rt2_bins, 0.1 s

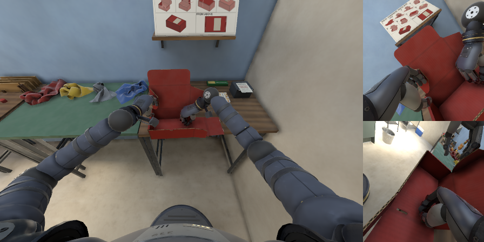R 579 -28 886, 1 -1 -100, 1 100 -1, 0, tips 13 40 122, 20 51 123, 5 52 124, -12 49 121, -27 51 109. L 563 143 1017, 49 -11 -86, -84 19 -50, 38, tips 15 -20 124, 21 -72 124, 4 -73 126, -13 -74 121, -28 -75 109. Base. Head 1 49. Camera 125 1 1426, 66 1 -75, 1 -100 0

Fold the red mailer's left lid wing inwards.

0 128 128 128 128 128 128 255 128 128 128 128 128 128 128 128 128 128 128 128 128 128 128 136 123 127 127 123 131 155 128 128 128 128 128 128 128 128 128 128 128 128 128 128 128 128 128 128 128 128
